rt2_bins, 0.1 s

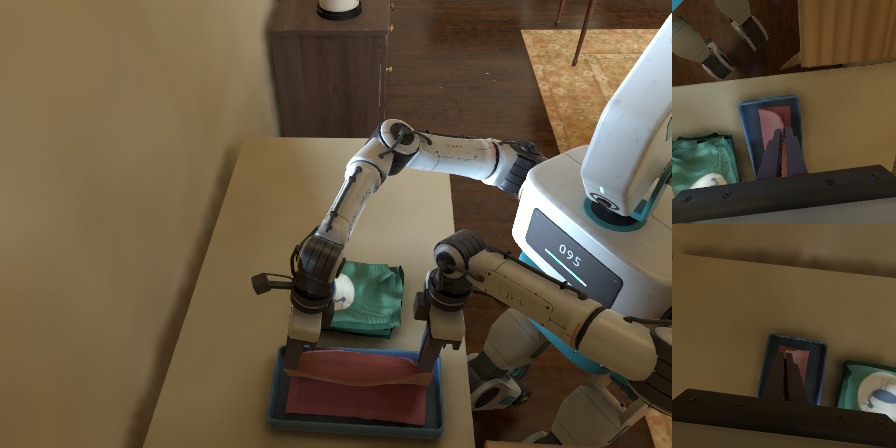R 643 -137 910, 29 -3 -96, -51 -85 -13, 3. L 439 -8 922, 18 4 -98, 51 85 13, 8. Base. Camera 778 371 1790, -30 -63 -72, -88 47 -5

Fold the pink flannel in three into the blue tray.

0 130 131 124 125 130 128 253 130 131 124 125 129 128 243 128 128 128
